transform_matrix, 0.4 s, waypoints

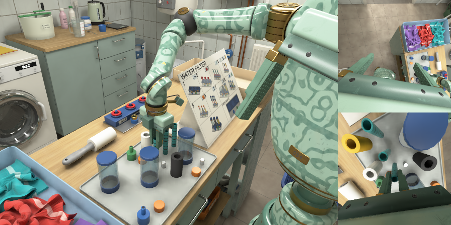R 422 -304 90, -1 -1 -100, -35 94 -1, 18. L 466 177 443, 41 -7 -91, 13 -98 13, 110. Base. Camera 670 315 598, -37 -78 -51, -91 41 3
right matrix: -0.936 -0.353 -0.010 0.422 -0.353 0.936 -0.013 -0.304 0.014 -0.009 -1.000 0.090; gripper: 0.018
left matrix: 0.902 0.125 0.414 0.466 0.169 -0.983 -0.071 0.177 0.398 0.134 -0.908 0.443; gripper: 0.110
base: 0.000 0.000 0.000

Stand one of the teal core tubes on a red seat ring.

right matrix: -0.936 -0.353 -0.008 0.422 -0.353 0.936 -0.013 -0.305 0.012 -0.009 -1.000 0.107; gripper: 0.013
left matrix: 0.902 0.125 0.414 0.466 0.169 -0.983 -0.071 0.176 0.398 0.134 -0.907 0.443
